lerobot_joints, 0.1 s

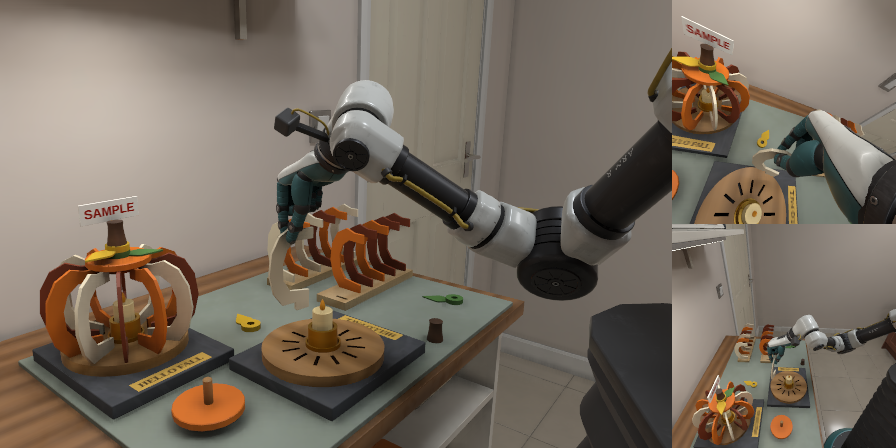R joints 15 37 114 12 -93 55, 483 -435 205, 18 6 -98, 69 -72 8, 0, tips 15 39 125, 16 55 125, 7 44 65, -10 42 58, -22 41 53. Torso joints 449. Base. Camera 279 320 422, 17 -95 -25, -98 -17 1
{"j1.pos": 14.8, "j2.pos": 36.8, "j3.pos": 113.6, "j4.pos": 11.7, "j5.pos": -92.5, "j6.pos": 55.4, "grip.pos": 0, "thumb_x.pos": 15.0, "thumb_y.pos": 39.1, "thumb_z.pos": 124.8, "index_x.pos": 16.2, "index_y.pos": 54.7, "index_z.pos": 125.5, "middle_x.pos": 6.7, "middle_y.pos": 44.2, "middle_z.pos": 65.5, "ring_x.pos": -10.3, "ring_y.pos": 41.5, "ring_z.pos": 58.2, "little_x.pos": -21.7, "little_y.pos": 41.4, "little_z.pos": 52.7, "t1.pos": 449.5, "forward.pos": 0.0, "left.pos": 0.0, "turn_left.pos": 0.0}

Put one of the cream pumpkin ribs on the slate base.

{"j1.pos": 12.9, "j2.pos": 37.5, "j3.pos": 117.7, "j4.pos": 17.6, "j5.pos": -90.2, "j6.pos": 49.9, "grip.pos": 0, "thumb_x.pos": 15.9, "thumb_y.pos": 46.4, "thumb_z.pos": 122.7, "index_x.pos": 17.2, "index_y.pos": 48.2, "index_z.pos": 123.4, "middle_x.pos": 6.7, "middle_y.pos": 44.1, "middle_z.pos": 66.2, "ring_x.pos": -10.5, "ring_y.pos": 41.7, "ring_z.pos": 58.0, "little_x.pos": -21.4, "little_y.pos": 41.5, "little_z.pos": 52.6, "t1.pos": 449.5, "forward.pos": 0.1, "left.pos": 0.1, "turn_left.pos": 0.0}
